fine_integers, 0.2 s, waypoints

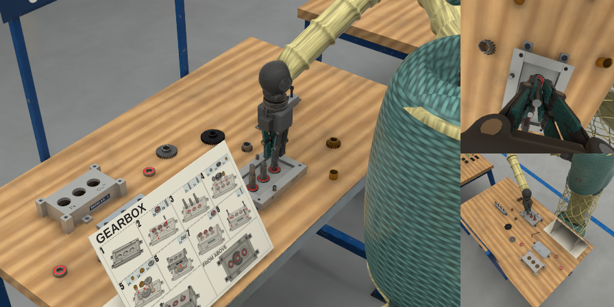R 574 -292 81, 0 0 -100, -99 15 0, 13. Base. Camera -146 1079 1242, 43 -68 -60, -85 -52 -2
57410,-29157,8132,20486,-23795,3,1334,0,0,0

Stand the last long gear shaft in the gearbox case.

57413,-29195,7663,20489,-23811,15,641,-7,0,-4
